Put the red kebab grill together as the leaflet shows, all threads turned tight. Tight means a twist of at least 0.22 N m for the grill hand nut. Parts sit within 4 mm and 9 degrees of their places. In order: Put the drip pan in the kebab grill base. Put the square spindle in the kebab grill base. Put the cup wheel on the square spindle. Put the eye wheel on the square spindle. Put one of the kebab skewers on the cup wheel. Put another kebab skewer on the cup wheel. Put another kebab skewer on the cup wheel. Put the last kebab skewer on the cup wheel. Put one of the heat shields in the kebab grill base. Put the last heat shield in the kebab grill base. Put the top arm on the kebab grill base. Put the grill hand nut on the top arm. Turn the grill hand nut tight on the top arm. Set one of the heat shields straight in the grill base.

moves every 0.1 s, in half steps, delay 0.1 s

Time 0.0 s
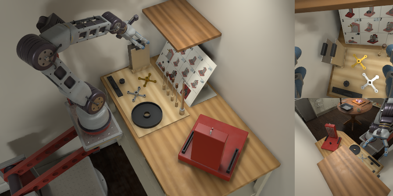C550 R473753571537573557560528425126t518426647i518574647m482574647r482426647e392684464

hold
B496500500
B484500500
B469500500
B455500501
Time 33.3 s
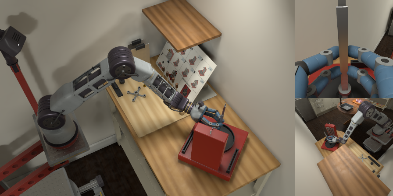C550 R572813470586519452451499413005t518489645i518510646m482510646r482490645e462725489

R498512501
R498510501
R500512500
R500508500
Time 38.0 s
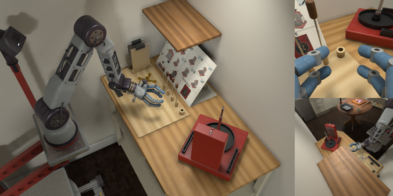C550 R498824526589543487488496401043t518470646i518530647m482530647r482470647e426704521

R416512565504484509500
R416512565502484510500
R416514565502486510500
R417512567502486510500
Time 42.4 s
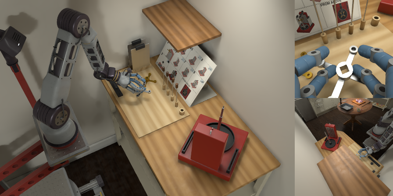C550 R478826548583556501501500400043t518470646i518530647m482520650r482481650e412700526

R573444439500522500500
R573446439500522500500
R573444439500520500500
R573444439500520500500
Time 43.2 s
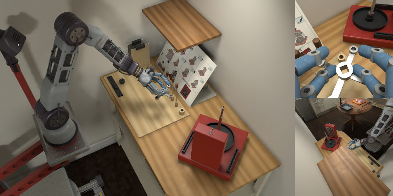C550 R511802520579556475469500405043t518470646i518530647m482520650r482482650e416690501

R573444439500522500500
R573444439500520500500
R573446439500520500500
R573444439499522498500
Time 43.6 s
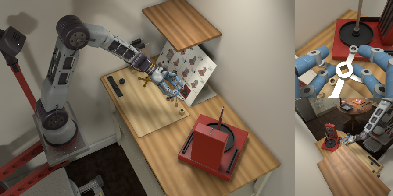C550 R526790507574557463455500411043t518470646i518530647m482520650r482482650e420690495

R575446438499522498500
R575444438500520500500
R575444438500520500500
R573444439497522499500
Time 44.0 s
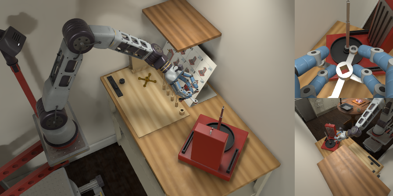C550 R542779494567557452442500419043t518470646i518530647m482520650r482482650e426693492

R573444439497522499500
R573446439500520500500
R568450443500518500500
R555462455499516498500
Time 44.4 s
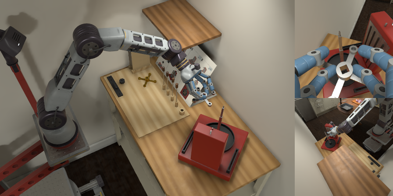C550 R555769482560557443431500427043t518470646i518530647m482520650r482482650e434697491

R541478467499512498500
R524494480
R511506489499502498500
R504506499
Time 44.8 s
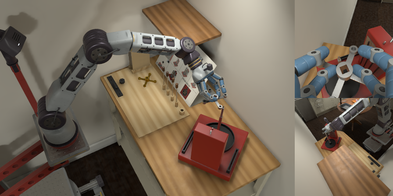C550 R564764474554557438425500434043t518470646i518530647m482520650r482482650e441702489

hold
hold
hold
R517502489501502502500
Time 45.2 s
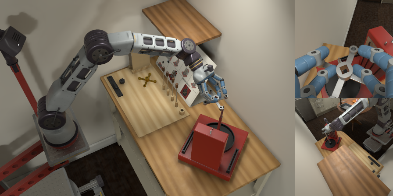C550 R564765474555556438425500434043t518470646i518530647m482520650r482482650e442703489

R533502481499504503500
R542504475499506503500
R537502479501504502500
R528510483501502502500
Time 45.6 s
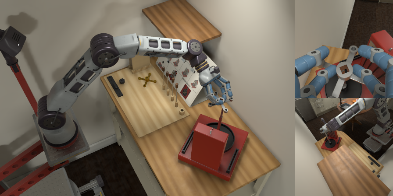C550 R571765470552557436423499436043t518470646i518530647m482520650r482482650e447707489

R514516492
R506524498
R502528499
R500534500
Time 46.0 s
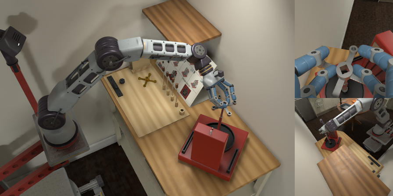C550 R574770469551558436423498437043t518470646i518530647m482520650r482482650e451711489

R500538500
R500552500
R500566500
R500562500
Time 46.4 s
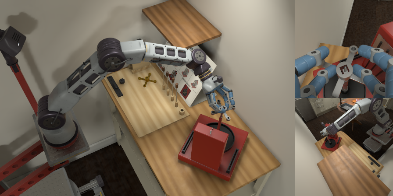C550 R574781469551558436423498436043t518470646i518530647m482520650r482482650e454714489

R500546500
R500524500
R500508500
hold
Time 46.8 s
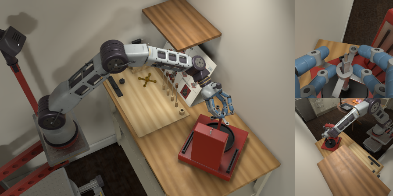C550 R574787469551558436423499436043t518470646i518530647m482520650r482482650e455716489

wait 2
R498500501501502502500
R498502501
R499506503
R500510500
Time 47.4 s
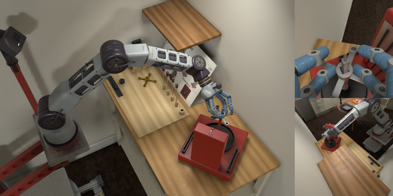C550 R574788469550558436422498437043t518470646i518530647m482520650r482482650e456716489

R500510500
R500506500
hold
R500502500
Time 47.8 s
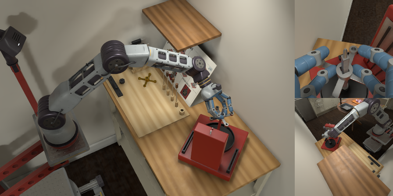C550 R574789469550558436422498437043t518470646i518530647m482520650r482482650e456717490

hold
hold
hold
R500518500
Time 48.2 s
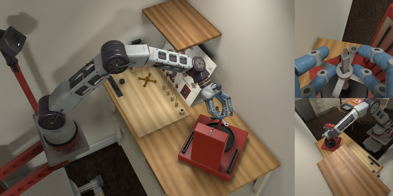C550 R574789469550558436422498437043t518470646i518530647m482520650r482482650e456717490

R500542500
R500570500
R500584500
R500596500
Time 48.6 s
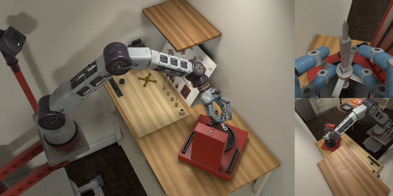C550 R574802469550558436422498437043t518470646i518530647m482520650r482482650e460722490

R500596500
R500584500
R498570501
R498550501
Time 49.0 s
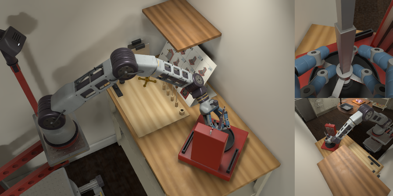C550 R574820469550558436422498437043t518470646i518530647m482520650r482482650e465730491

R500534500
R500518500
hold
hold
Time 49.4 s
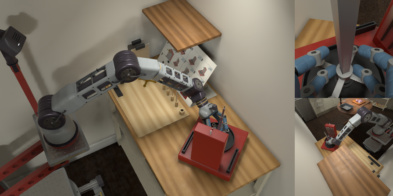C550 R573825469550558436422498437043t518470646i518530647m482520650r482482650e466733492

Rm500509500r500491500
Rm500512500r500488500
Rm500512500
Rm500509499r500490499
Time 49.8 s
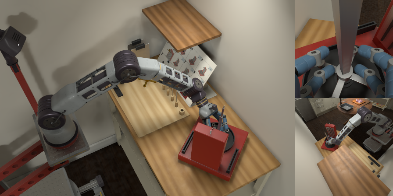C550 R573825469550558436422498437043t518470646i518530647m482528650r482474650e466733492

Rm500502498r500496498
Rm500499498r500499498
Rm500498498
Rr500500499
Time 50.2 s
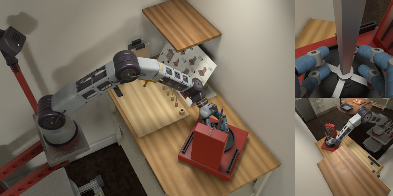C550 R573825469550558436422498437043t518470646i518530647m482531648r482469648e466733492

Rm500500499r500500499
hold
hold
R489488515m500499500r500501500
R476474531
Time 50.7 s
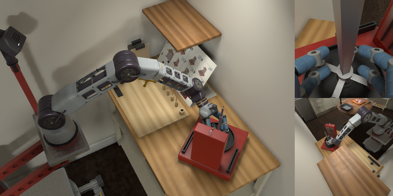C550 R573825469550558436422498437043t518470646i518530647m482531647r482469647e466732492

R456466545500494500500
R439472548500490500500
R417482552500480500500
R402496551500472500500
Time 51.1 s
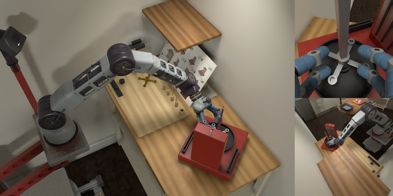C550 R565819477553558438425498434043t518470646i518530647m482530647r482470647e460724495

R392502549500466500500
R393508546501466502500
R396508552501466502500
R400508558500464500500
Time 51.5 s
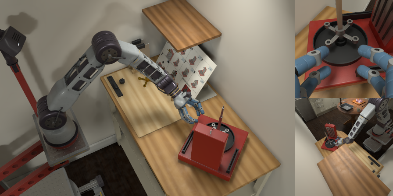C550 R542819489567558454444498417043t518470646i518530647m482530647r482470647e443706498

R409508568500464500500
R415510574501464502500
R422510580503464501500
R425510583502464499500
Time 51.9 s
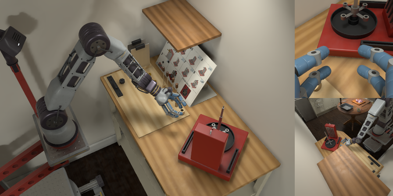C550 R525820502576558471465498406043t518470646i518530647m482530647r482470647e436701500

R431512587500464500500
R435510592500464500500
R440510594502464499500
R443510595502464499500
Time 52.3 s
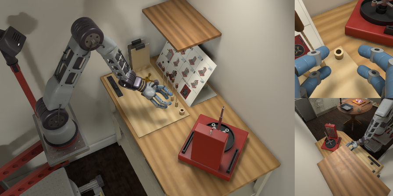C550 R508823523582557494494499400043t518470646i518530647m482530647r482470647e427698508

R446510597500464500500
R449510600500464500500
R451512599502464499500
R451512599502464499500
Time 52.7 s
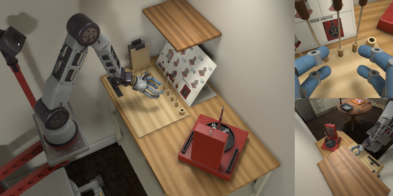C550 R497825544581557515519499402043t518470646i518530647m482530647r482470647e423699515

R451510599500464500500
R451508601500464500500
R451510601502464499500
R456514595503466501500
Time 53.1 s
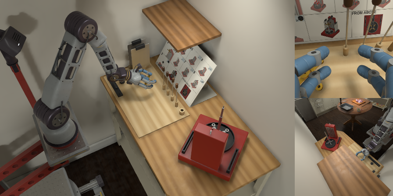C550 R487826563576556533540499408043t518470646i518530647m482530647r482470647e420701521

R469520579503472501500
R485526560500480500500
R498532539500488500500
R505532524
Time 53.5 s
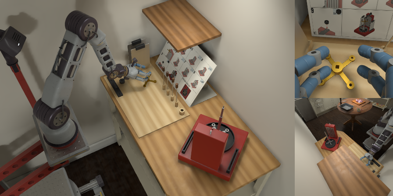C550 R480831580568556547557500418043t518470646i518530647m482530647r482470647e420705528

R506522510
R503508503500498500500
hold
hold
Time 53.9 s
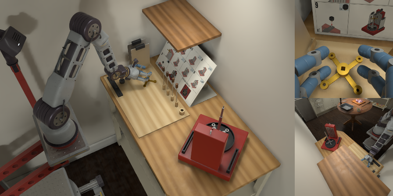C550 R480835583566556549560500420043t518470646i518530647m482530647r482470647e422709531

R501514504
R504528509
R509538512
R511538513
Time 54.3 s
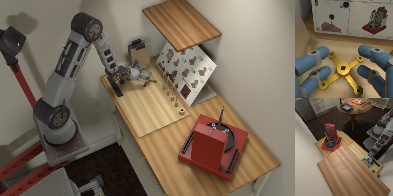C550 R481838584566556549560500420043t518470646i518530647m482530647r482470647e423711533

R513536510
R510528509
R506514504
hold
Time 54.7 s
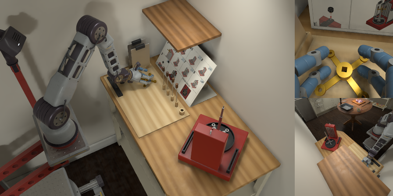C550 R483845587566556549560500420043t518470646i518530647m482530647r482470647e427717537

hold
hold
Rm500491500r500509500
Rm500492502r500508502
Rm500491502r500509502
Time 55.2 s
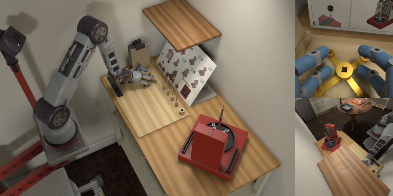C550 R483846587566556549560500420043t518470646i518530647m482526647r482474647e428718537

Rm500490501r500510501
Rm500488499r500512499
Rm500486498r500513498
Rm500486497r500515497
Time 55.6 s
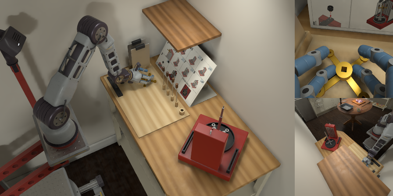C550 R483846587566556549560500420043t518470646i518530647m482520650r482481650e427718537

Rr500514496
hold
Rm500486496
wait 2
R500480500
R502458499
R502442493500502500500
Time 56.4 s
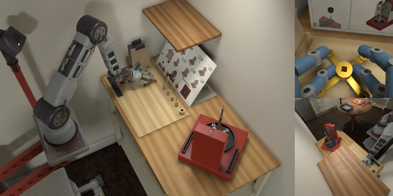C550 R483841587566556549560500420043t518470646i518530647m482520650r482481650e426715535

R505440481500504500500
R511438457500510500500
R519440433500514500500
R521444417500518500500
